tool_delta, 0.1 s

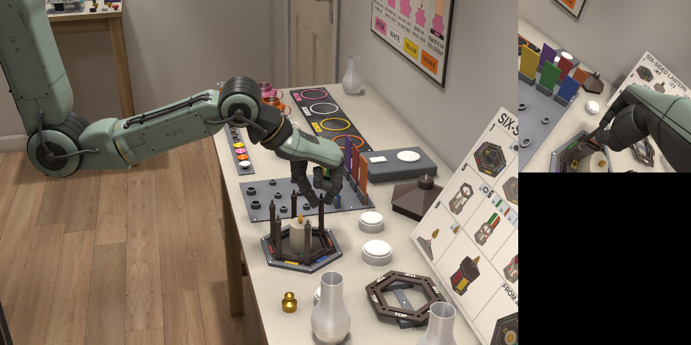R 100 612 1028, 11 99 0, 99 -11 11, 0, tips 20 42 149, 22 69 150, 8 54 76, -13 51 68. Base. Camera 1556, -2 47 88, 100 3 0

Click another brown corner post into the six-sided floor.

R500500500500500500501t500500500i501500500m500499501r500499501
